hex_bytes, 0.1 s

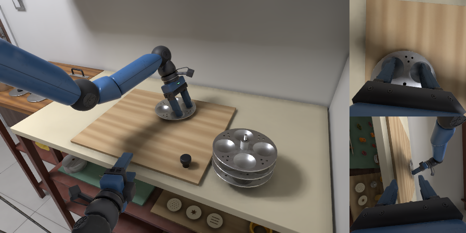R -162 487 467, 14 17 97, 2 -98 17, 56. L 3 518 795, 33 92 -23, -58 0 -82, 62. Base. Camera 550, -4 57 82, 100 7 0

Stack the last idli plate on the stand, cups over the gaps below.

8437DE7E180080080067E80685D80380D8007E4560800800800
